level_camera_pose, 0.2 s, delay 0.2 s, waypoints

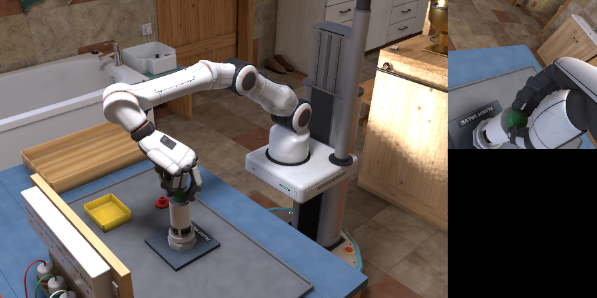R -122 777 1072, 0 100 0, 96 0 -29, 27, tips 21 42 176, 34 89 178, 8 90 179, -15 61 79, -31 59 72. Base. Camera 972, 0 51 86, 100 0 0
R469694518500600500596500471027t500500500i500500500m500500500r500500500l500500500 B500500500

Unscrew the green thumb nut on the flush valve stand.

R469694518500600500587500451031t500497500i500503500m500502500r500501500l501500500
